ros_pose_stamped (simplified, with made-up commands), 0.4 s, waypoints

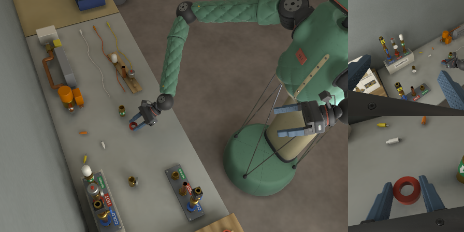R 885 -240 46, 84 0 -54, 1 -100 0, 42. L 567 259 661, 83 -42 -38, -55 -75 -38, 110. Base. Camera 1135 554 1523, -27 -44 -86, -90 43 6
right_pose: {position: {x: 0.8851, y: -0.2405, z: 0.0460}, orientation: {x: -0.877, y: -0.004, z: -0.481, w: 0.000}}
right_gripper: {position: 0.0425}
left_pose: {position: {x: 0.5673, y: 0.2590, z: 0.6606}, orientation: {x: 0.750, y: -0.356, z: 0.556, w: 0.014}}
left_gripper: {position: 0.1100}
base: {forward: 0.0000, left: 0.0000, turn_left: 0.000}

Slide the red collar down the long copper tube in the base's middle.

right_pose: {position: {x: 0.8590, y: -0.1092, z: 0.1012}, orientation: {x: -0.875, y: -0.051, z: -0.480, w: 0.030}}
right_gripper: {position: 0.0325}
left_pose: {position: {x: 0.5674, y: 0.2600, z: 0.6602}, orientation: {x: 0.750, y: -0.357, z: 0.556, w: 0.014}}
base: {forward: -0.0001, left: 0.0001, turn_left: 0.000}
